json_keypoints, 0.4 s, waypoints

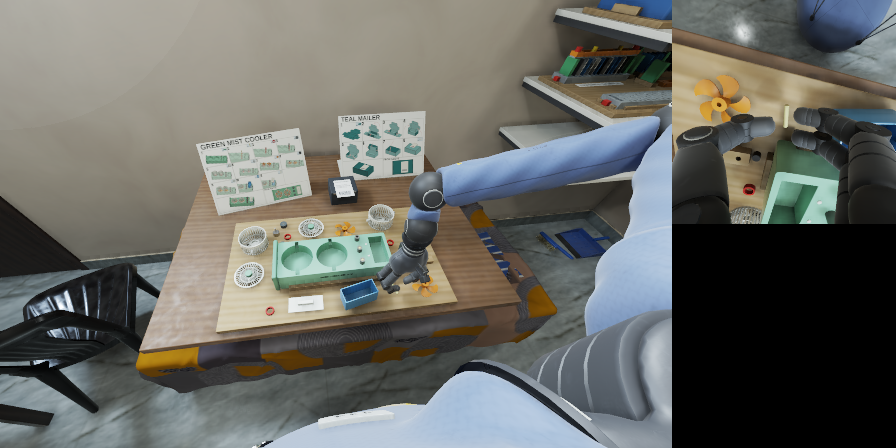R 472 -351 867, 0 2 -100, 1 100 2, 20, tips 0 -22 159, 15 20 160, -15 20 160. Base. Head -18 47. Camera 131 -32 1598, 65 -20 -73, -30 -95 0
{"arm": {"points": [472.4, -353.4, 987.2, 471.8, -371.3, 866.9, 472.0, -331.3, 867.6], "thumb": [0.0, -22.1, 158.7], "index": [15.2, 20.3, 160.1], "middle": [-15.2, 20.4, 160.0]}, "base": [0.0, 0.0, 0.000], "head": [-0.307, 0.815]}

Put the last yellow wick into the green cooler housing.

{"arm": {"points": [473.8, -353.6, 938.9, 473.5, -371.6, 818.5, 473.8, -331.2, 819.3], "thumb": [0.0, -21.8, 159.1], "index": [15.2, 20.2, 160.2], "middle": [-15.2, 20.7, 160.2]}}
